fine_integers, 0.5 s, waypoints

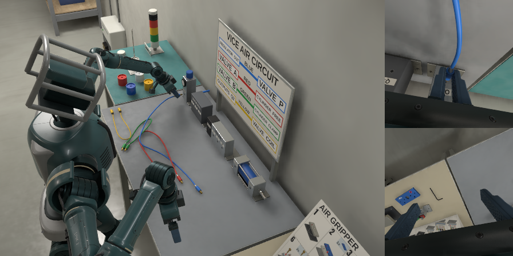R 306 -339 310, 14 0 -99, 0 100 0, 110. L 501 621 55, 51 10 -85, -18 98 0, 12. Base. Camera 195 -1023 1269, 18 74 -65, 98 -22 1
30587,-33852,30956,-31,30010,-38,11000,50076,62112,5467,-2402,25838,669,1238,0,0,0

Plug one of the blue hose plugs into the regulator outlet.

30611,-33845,30964,-32,30011,-39,11000,50585,61851,5286,-2394,25836,653,0,-6,5,0
